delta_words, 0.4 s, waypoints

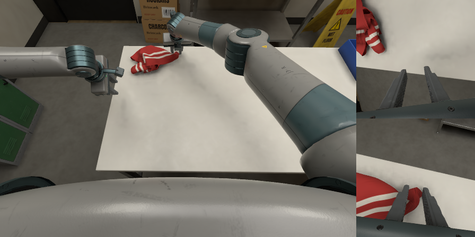R -8 654 743, -3 89 45, 100 0 7, 31. L -273 581 446, -3 93 38, 9 38 -92, 40. Base. Head 0 63. Camera 1473, 0 89 45, 100 0 0

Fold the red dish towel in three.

R right 0 tipaway 0 close 10 L up 1 B500501500 E499496
